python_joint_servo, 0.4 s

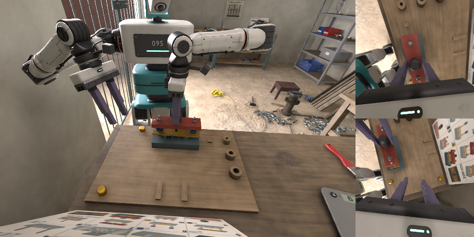R joints 73 41 -49 111 -95 100 3, 465 -131 1065, 19 32 -93, 87 -50 1, 47. L joints 106 26 -95 104 -76 88 155, 417 70 1022, 1 0 -100, 98 -20 1, 48. Torso joints 385. Base. Camera 920 21 1390, -80 8 -60, 8 100 3
right.servo_j([1.271, 0.722, -0.864, 1.933, -1.651, 1.742, 0.057])
right.gripper.move(0.047)
left.servo_j([1.844, 0.452, -1.666, 1.807, -1.333, 1.533, 2.714])
left.gripper.move(0.048)
torso.move(0.385)
base.move(0.000, 0.000, 0.000)

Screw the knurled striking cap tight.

left.servo_j([1.845, 0.451, -1.670, 1.799, -1.324, 1.534, 2.793])
left.gripper.move(0.008)
